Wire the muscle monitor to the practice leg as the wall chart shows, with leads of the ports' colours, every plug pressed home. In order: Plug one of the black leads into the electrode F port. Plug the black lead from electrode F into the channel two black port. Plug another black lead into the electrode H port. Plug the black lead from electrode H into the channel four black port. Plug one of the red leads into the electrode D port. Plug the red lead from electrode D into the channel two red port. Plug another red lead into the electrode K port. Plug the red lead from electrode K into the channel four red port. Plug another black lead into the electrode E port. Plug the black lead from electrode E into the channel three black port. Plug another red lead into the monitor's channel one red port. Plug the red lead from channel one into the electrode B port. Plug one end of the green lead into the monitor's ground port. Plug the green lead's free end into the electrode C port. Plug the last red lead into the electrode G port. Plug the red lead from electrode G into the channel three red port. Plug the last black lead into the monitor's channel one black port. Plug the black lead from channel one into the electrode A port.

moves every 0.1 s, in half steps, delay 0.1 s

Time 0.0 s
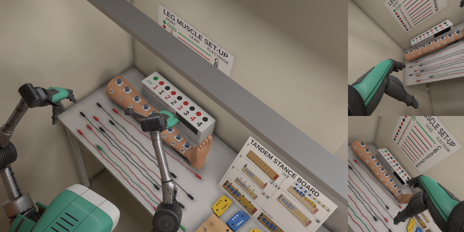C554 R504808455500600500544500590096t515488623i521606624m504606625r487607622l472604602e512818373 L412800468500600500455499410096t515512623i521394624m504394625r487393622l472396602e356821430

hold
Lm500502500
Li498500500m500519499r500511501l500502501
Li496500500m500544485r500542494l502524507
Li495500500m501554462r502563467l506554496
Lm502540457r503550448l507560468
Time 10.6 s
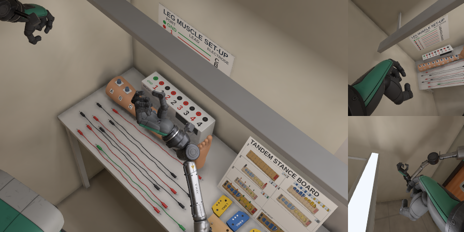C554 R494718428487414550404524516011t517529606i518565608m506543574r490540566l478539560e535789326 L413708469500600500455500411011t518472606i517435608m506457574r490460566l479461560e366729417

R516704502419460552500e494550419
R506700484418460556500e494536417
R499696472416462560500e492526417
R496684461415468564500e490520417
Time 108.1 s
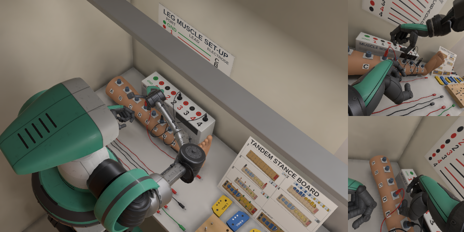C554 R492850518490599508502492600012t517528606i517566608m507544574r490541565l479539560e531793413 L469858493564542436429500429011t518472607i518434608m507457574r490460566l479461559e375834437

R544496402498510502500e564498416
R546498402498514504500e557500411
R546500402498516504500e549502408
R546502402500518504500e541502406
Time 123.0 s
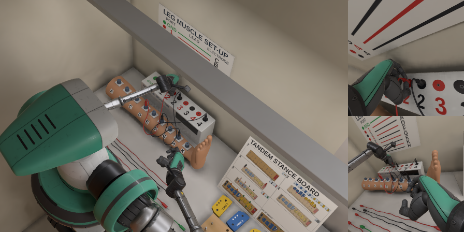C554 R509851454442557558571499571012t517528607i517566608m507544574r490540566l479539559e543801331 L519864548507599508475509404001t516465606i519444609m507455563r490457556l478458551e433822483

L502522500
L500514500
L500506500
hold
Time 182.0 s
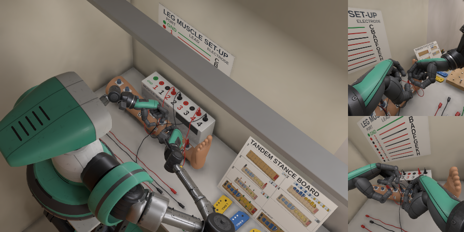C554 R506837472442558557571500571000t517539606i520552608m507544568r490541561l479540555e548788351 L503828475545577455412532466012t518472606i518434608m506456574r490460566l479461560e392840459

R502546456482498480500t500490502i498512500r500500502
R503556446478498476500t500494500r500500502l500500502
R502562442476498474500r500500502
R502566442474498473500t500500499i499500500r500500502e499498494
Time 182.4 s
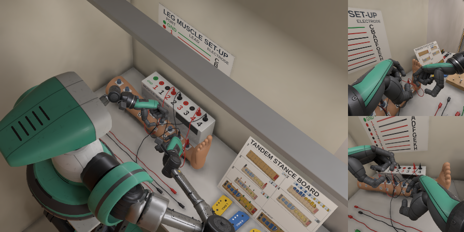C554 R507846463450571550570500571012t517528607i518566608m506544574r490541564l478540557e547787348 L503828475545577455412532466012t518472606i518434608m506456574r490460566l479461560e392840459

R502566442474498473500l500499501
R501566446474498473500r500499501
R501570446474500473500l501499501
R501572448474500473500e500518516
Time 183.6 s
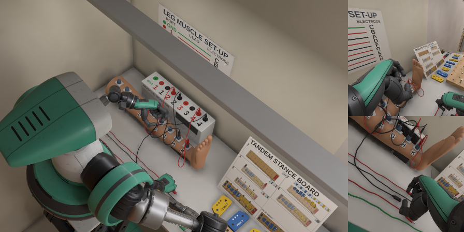C554 R509890433497600503568500574012t517528606i517566608m506544574r490540566l479539560e545800358 L503828475545577455412532466012t518472606i518434608m506456574r490460566l479461560e392840459

R498506498
hold
hold
R498508500
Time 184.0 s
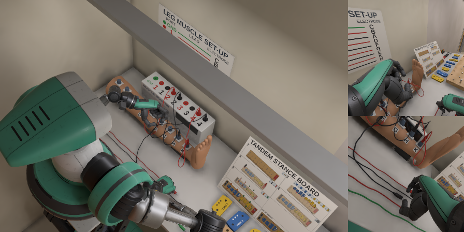C554 R509892432500600500568500574012t517528606i517566608m506544574r490540566l479539560e544802360 L503828475545577455412532466012t518472606i518434608m506456574r490460566l479461560e392840459

R496520502
R496528502
R496530502t500502500i500497500
R496524500t500505500i501495500
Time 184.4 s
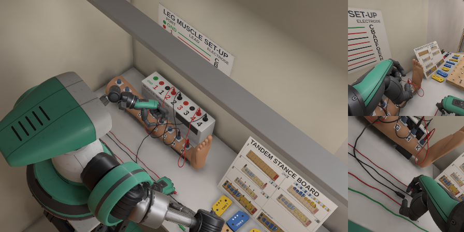C554 R509896432500600500568500574012t517528606i517566608m506544574r490540566l479539560e543803361 L503828475545577455412532466012t518472606i518434608m506456574r490460566l479461560e392840459

R498516500
Ri501495500
R500502500i500495500
Rt500501500i500495500
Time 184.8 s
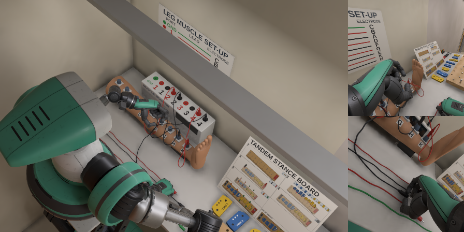C554 R508899432500600500568500574005t517533606i518561608m506544574r490540566l479539560e542805362 L503828475545577455412532466012t518472606i518434608m506456574r490460566l479461560e392840459

Rt500502500i500495500
Rt500503500i500497500
Rt500500499i500498499
R500496500t501503498i501495497m500500499r500500499l500500498
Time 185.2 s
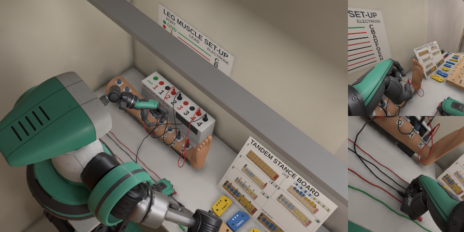C554 R508899432500600500568500574001t517534606i518557609m506544574r490540566l479539560e542805362 L503828475545577455412532466012t518472606i518434608m506456574r490460566l479461560e392840459

R500492500m500500497r500500497
R500482500l500500497
R500478500502502502500t500505498i501495498m500500497r500500497
R500482502m500500497r500500497l501501497e506488499
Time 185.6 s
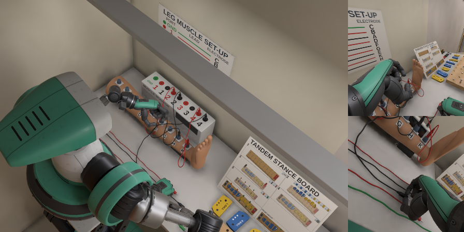C554 R508898432500600500568500574001t518534606i519556608m506544571r490540563l479539558e542805361 L503828475545577455412532466012t518472606i518434608m506456574r490460566l479461560e392840459

Rt500506497i501494497m500500497r500500497
R500498502t500507497i501493496m500500497r500500497l501501498
Rm500500497r500501497l500500498
R500494500
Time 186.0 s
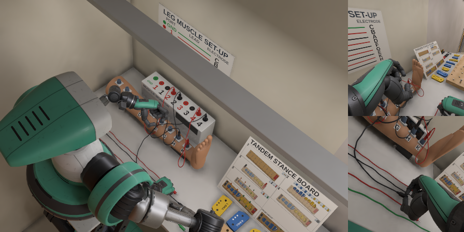C554 R508895432499600501568500573001t518534606i519556608m506544568r490540560l479540554e543803361 L503828475545577455412532466012t518472606i518434608m506456574r490460566l479461560e392840459

R501470508505500507500t501507497m500500497r500501498l500500498
R504442518513500513500
R505420531520500520500
R504410541524502524500m500501498r499501499l500501499e516452463
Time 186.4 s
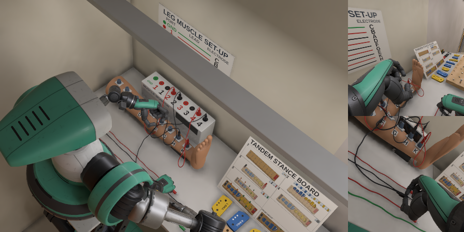C554 R508890434495600505568500573001t518534606i519556608m506544564r490541557l479540552e544800358 L503828475545577455412532466012t518472606i518434608m506456574r490460566l479461560e392840459

R505408551526502527500e513454471
R504410559527502529500e510460479
R502414564527502529500r500501499l500501499
R502418566525502529500 L500502502
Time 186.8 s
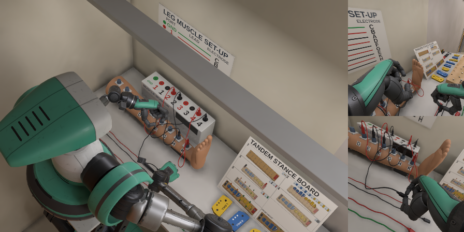C554 R508871444477595522569500572001t518534606i519556608m506545562r490542557l478541551e547791351 L503828475545577455412532466012t518472606i518434608m506456574r490460566l479461560e392840459

R501422568526502527500 L493508505496500498500
R501426572526502527500 L489518511493500493500
R497436574526500527500 L487538513489500487500
R493446570524500524500 L491552509485500485500
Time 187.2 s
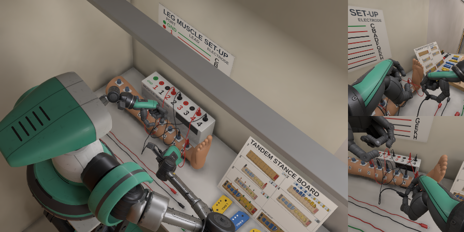C554 R508855459461583539570500571001t518534606i519556608m506545562r490542556l478542551e548788352 L502830476547575453412533465012t518472606i518434608m506456574r490460566l479461560e390840458

R493464554518502518500e504504522 L500548502485500487500
R493480535511502511500 L507534495489500489500
R496492518 L507518495
R499498506502500502500
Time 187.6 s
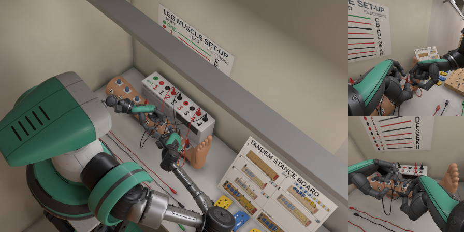C554 R506846471451572549571500571001t518534606i519556608m506545562r490542556l478542551e549789357 L502839477553566447416538462012t518472606i518434608m506456574r490460566l479461560e387840453

hold
hold
hold
hold
L500502496496500500500
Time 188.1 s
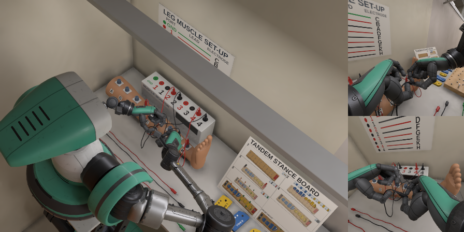C554 R506846472450571550571500571001t518534606i519556608m506545562r490542556l478542551e549789357 L502840476554565446416538462012t518472606i518434608m506456574r490460566l479461560e386840452

L503508492490500497500e494498501
L505514486488500497500e489498505
L508518483488500497500e492498503
L512518483492500497500e498500498
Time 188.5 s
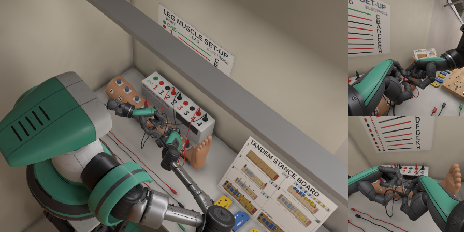C554 R506846472450571550571500571001t518534606i519556608m506545562r490542556l478542551e549789357 L503841474555561443417537459012t518472606i518434608m506456574r490460566l479461560e385839452

L514516483t500497500i500503500e505500494
L511512487t500495500i501505500e507502495
L507508491i501505500e505502494
Li501505500
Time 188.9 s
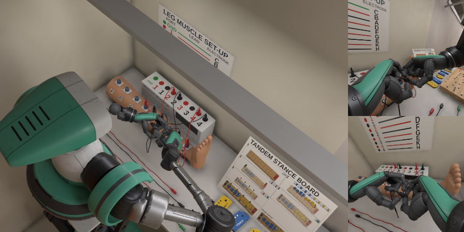C554 R506846472450571550571500571001t518534606i519556608m506545562r490542556l478542551e549789357 L505844471556559441417537459007t518469606i518437608m506456574r490460566l479461560e385840451

L502500498i500505500
Lt500499500i500505500
Lt500498500i500505500
Lt500501500i501505500
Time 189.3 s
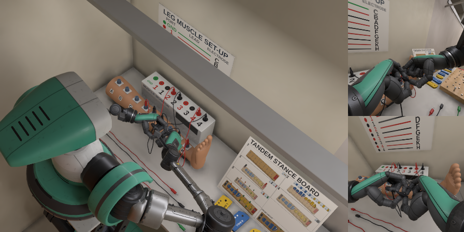C554 R506846472450571550571500571001t518534606i519556608m506545562r490542556l478542551e549789357 L505845471556559441417537458003t518467606i518442608m506456574r490460566l479461560e386840451

Lt500498499i501504498l500500499
Lt500493497i501507496m500500497r500500498l500500497
Lt501490496i502509495r500500497
Rt501506497i501495497 Lm500500497l501500497
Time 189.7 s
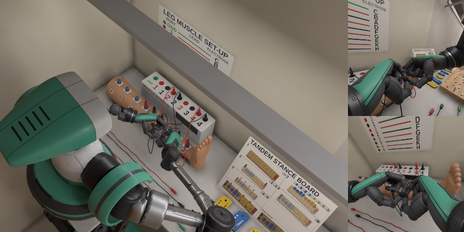C554 R506846472450571550571500571001t518534606i519555608m506545562r490542556l478542551e549789357 L505845471556559441417537458001t517466606i519444608m506456572r490460565l479461558e386840451

R500498500t500502499i500498499 L500498500t501491496i501509495m500500497r500500497l501499497
R500496500t500499500i500501500 Lm500500497r500500497
L500498498t501491496m500500497r500500497l500500498
R500496500t500498500i500502500 Lt501492496i502508495m500500497r500500497l500500498
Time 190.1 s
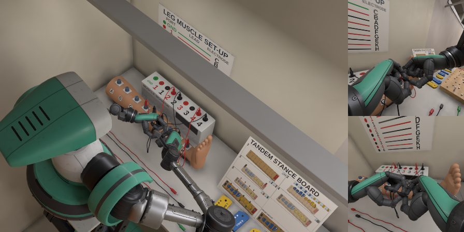C554 R506846472450571550571500571002t518534607i518556608m506545562r490542556l478542551e549789357 L505844471556559441417537458001t518466606i518444608m506456568r491460561l479460555e386840451

R507490495t500497500i500503500 Lt501491496i502509495m500500497l500500498
R513480487t500494501i499507500m500500501r500500501l500500501 L500500500m500500497r499499498l500499498
R518474482t500494500i499510499m500499506r500500503l500498504 Lt501492496i501508495r499499498
R518474480t500498500i499506500m500499508r500499504l501497504 L500498500t500495498i500506497m500499498l500499499
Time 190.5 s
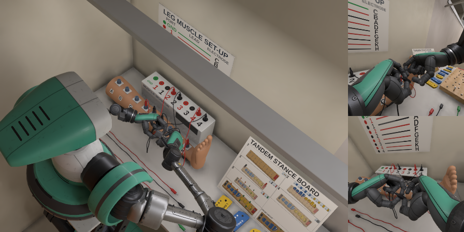C554 R508843470450571550571500571010t518529607i518562608m506545563r490542556l478542551e549787355 L505844471555559441417537459001t518466606i519444608m506456564r490460558l479460552e386840451

R513484487m500498508r500498507l501499503 Lt500496498i500505497r500499499
R505492494m500500506r500500504 Li501505497m500499500r500498500
Rr500500503l500500502 Lm500500501
R500500500r500500502
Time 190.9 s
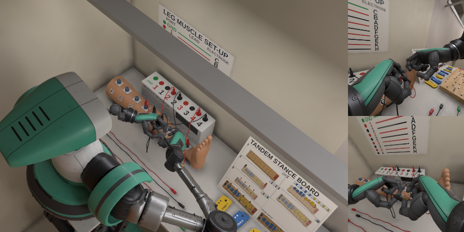C554 R510840468450571550571500571012t518528607i517566608m506543573r490541563l478540555e549784351 L505844471556559441417537459002t517466606i518444608m506455563r490458557l479459552e386840451

Rm500500501l500500502
Rr500500502
Rr500500502l500500502
R502500498
Rr500499501
R500500500l501500501
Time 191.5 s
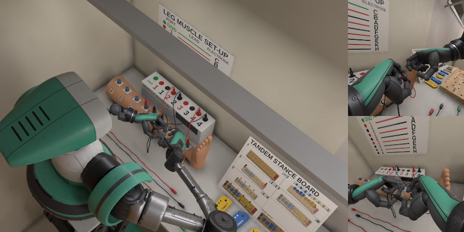C554 R510840468450571550571500571012t518528607i517566608m506543574r490541566l478540558e549784351 L505844471556559441417537459001t517466606i518444608m506455564r490458557l479459552e386840451

hold
hold
R505504490498500498500 L507496513t501494498i501506497m500500501l500500501
R510512479495500493500 L517490528500498502500t501491496i502509495
R516528463487500487500 L535486552501494506500t501489495i502511494m500500499
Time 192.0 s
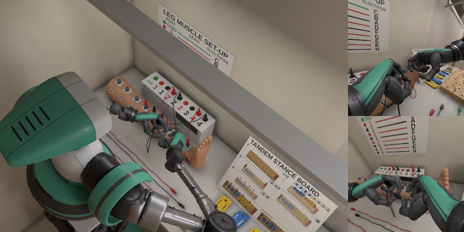C554 R511841467451572549571500571012t518528607i517566608m506543574r490540566l479540559e549784350 L506844473556559441417537459001t517466606i518444609m506455564r490458557l478459552e386840452

R521544450482500480500 L547488573503488510500r500499499l500500499e542496564
R524558442478500478500 L554492586505480515500t502488494i503512493e548492569
R522568440476498476500 L552498585504474518500t502486492i503514491
R520574442476498476500 L549500577506470523500t502484491i503516490
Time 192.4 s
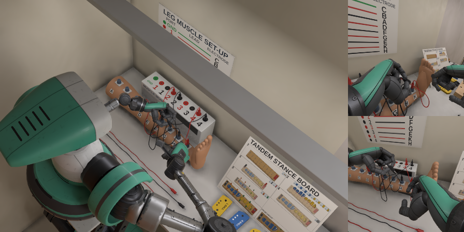C554 R515851456461583539571500571012t518528607i517566608m506543574r490540566l479540559e548783346 L516842487556565448418531451001t517466606i518444609m507455563r490457557l478459551e395839463

R520576442476498474500e498508500 L544502569506468525500t502481489i504517488r500500499e546488539
R518578443474500473500 L538504560508468525500t503479488i504519486l500499500e540484540
R517580447474500473500 L533508555508468525500t503478486i504521484e539484538
R513584453474500475500 L531508549508468525500e543484528
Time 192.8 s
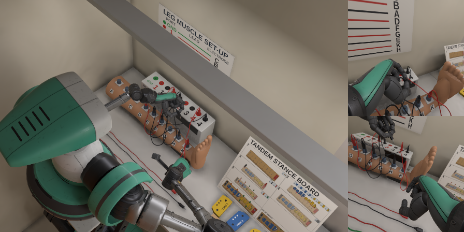C554 R520867444477594523570499571012t518528607i517566608m506543574r490540566l479540559e547784345 L525843501553576462426520436001t517465607i519444609m506455563r490457556l478458551e405837471

R512586455476498476500 L530508545508468525500e543482530
R510584463476498476500 L528506539508468525500e547478529
R509578471478500478500 L527508537506468525500e545474535
R504560482483500484500 L527508535506468525500e546468541
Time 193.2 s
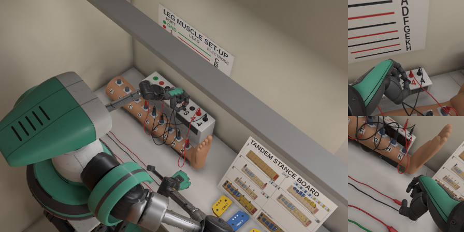C554 R523885434493600507569500572012t518528607i517566608m506543574r490540566l479540559e547791350 L530846511546586477439511422001t517465607i519444609m506455563r490457556l478458551e414833477

R501538490491500489500 L525510537508468525500e548460543
R500518496 L523512532508470525500e550456541
R498506498498500498500 L523512528506470525500t503479487i504520485m500500499e555452537
R500500500 L522514526506470525500e559448532
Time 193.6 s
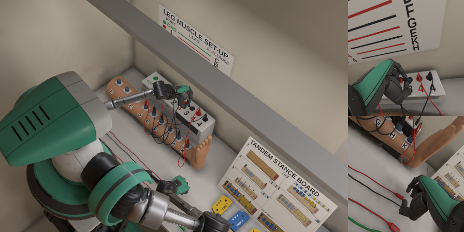C554 R524892432500600501569500572012t518528607i517566608m506543574r490540566l479540559e546795355 L535849518534593489456506411001t517465607i519444609m506455563r490457556l478458551e424826485

L522514526508468525500t503477486i504521484e567450515
L520518526508468525500
L518524518506470525500
L515526513504474522500
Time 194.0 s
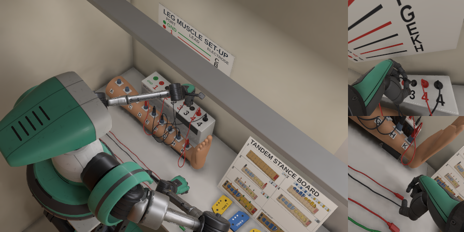C554 R524892432500600500569500572012t518528607i517566608m506543574r490540566l479540559e546796356 L539853524518598500476504403000t517465607i519444609m507455562r490457556l478458551e437816488

L511526509504480517500
L506522505503488510500
L500516502
Lt503481489i504519487l501500499
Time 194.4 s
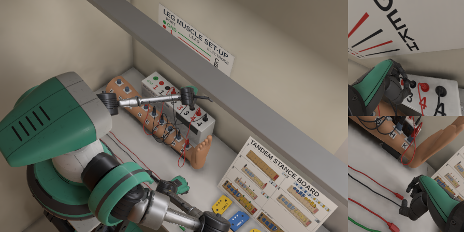C554 R524892432500600500569500572012t518528607i517566608m506543574r490540566l479540559e546796356 L540858526508600503488504401000t517465607i519444609m507455562r490457556l478458551e448810484

Lt502486492i502515490m500499499r499499499l500500499
Lt502489494i502512493
hold
Ll501500500
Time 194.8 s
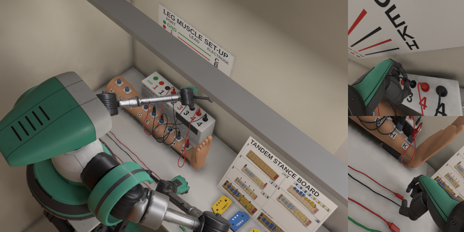C554 R524892432500600500569500572012t518528607i517566608m506543574r490540566l479540559e546796356 L540858526508600504488504401001t517465607i520444609m506454562r489456555l477458550e449810484

Lt502488494i501512492m500501501
L502506498502498500500t502487493i501513491r500501500
L502514496504498500500e504494500
L502514496e502494504
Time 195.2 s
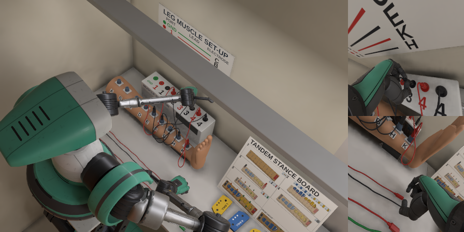C554 R524892432500600500569500572012t518528607i517566608m506543574r490540566l479540559e546796356 L540859526508600504488505401001t517465607i518444609m507455562r489457555l478458550e449809483

L500510502e499494508
R500500500 L498506504
L498504504
L498508502
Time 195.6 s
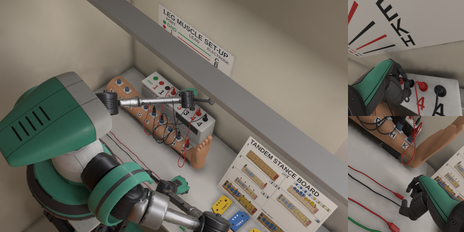C554 R524892432500600500569500572012t518528607i517566608m506543574r490540566l479540559e546796356 L540861526508600505488506401001t517465607i518444609m507455563r489457555l478458550e449808484

L500512500t502486493i503514491
L500516500t502483491i504516489
L500520500t502481489i504518487
L498520502t503479487i505520485
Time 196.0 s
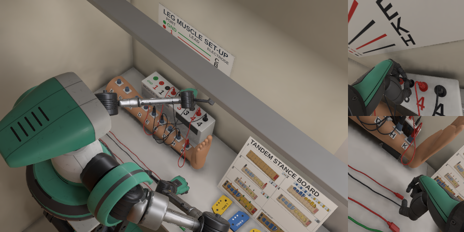C554 R523892432500600500569500572012t518528607i517566608m506543574r490540566l479540559e546796356 L540861526508600506488507401001t517466606i518444609m507455563r489457555l478458550e449808484

L498520502t503477486i505522484
Lt504475484i506524482
hold
hold
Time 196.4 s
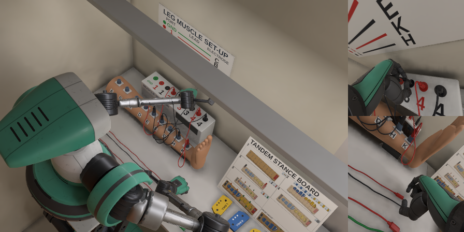C554 R523892432500600500569500572012t518528607i517566608m506543574r490540566l479540559e546796356 L540861526508599506488507401001t518466606i518444609m507455563r489457555l478458550e449808484

L500516500
L500510500
L500500502
L498490502
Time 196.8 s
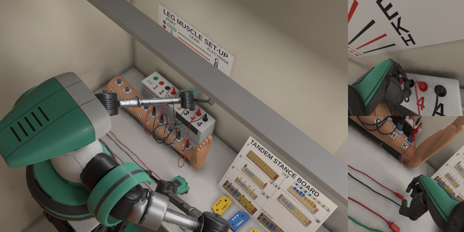C554 R523892432500600500569500572012t518528607i517566608m506543574r490540566l479540559e546796356 L540861526508600506488506401001t518465607i518444609m507455563r489457555l478458550e449808484

L498482500
L500480498t503477485i505521483
L500488500t502481489i504518487m500499499r500499499
L500494500t501485492i503514491m500499498l500500499
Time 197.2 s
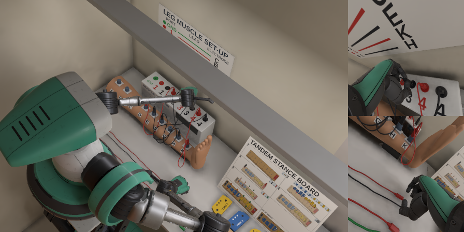C554 R524892432500600500569500572012t518528607i517566608m506543574r490540566l479540559e546796355 L540859526508600505488506401001t518466607i519445609m507455563r489457555l478458550e449808485

Lt502486493i503513492m500499499
Ll500500501
L500500500
L500506498500500504500
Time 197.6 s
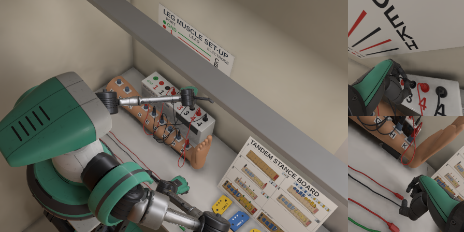C554 R524892432500600500569500572012t518528607i517566608m506543574r490540566l479540559e546796355 L540858526507600505488506401001t517466607i518444609m506454561r490456555l477458550e449808485

L500514498499500508500m500501501r500500501e512486497
L498514500e510486501
L498510504e502492504
L498506504e500496504
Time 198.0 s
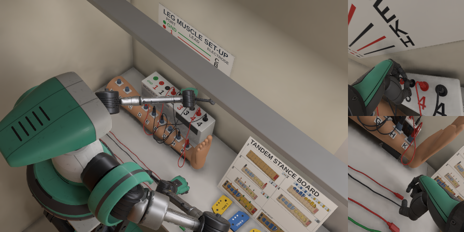C554 R524892432500600500569500572012t518528607i517566608m506543574r490540566l479540559e546796355 L540861526504600505488506401001t517466607i518444609m507455562r490456556l477458551e450806485

L498508504
L498508502
L498510500t502485492i503514491
L500512500t502483491i504516489
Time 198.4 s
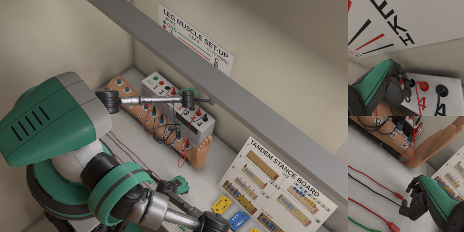C554 R524892432500600500569500572012t518528607i517566608m506543574r490540566l479540559e546795356 L540862527504600505488505401001t517466607i518444609m507455562r490456556l477458551e450806485

L500516500t502480489i504518487
Lt503478487i505520485
Lt503476485i505522483
Lt504474483i506524481
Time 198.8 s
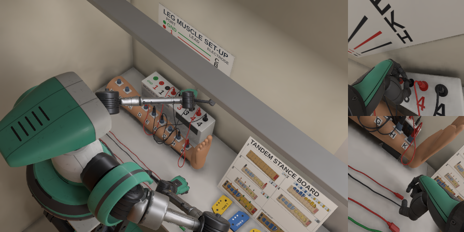C554 R524892432500600500569500572012t518528607i517566608m506543574r490540566l479540559e546796356 L540863527504600505488506401001t517465607i518444609m507455562r490456556l477458551e451806484

hold
L498508502500500502500
L500514500
L500522500
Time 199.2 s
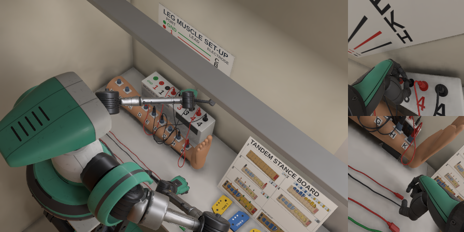C554 R524892432500600500569500572012t518528607i517566608m506543574r490540566l479540559e546796356 L540863527504600505488506401001t517465607i518444609m507455562r490456556l477458551e451806484

L500528500e504498498
L498534500e504496500
L498532502
hold
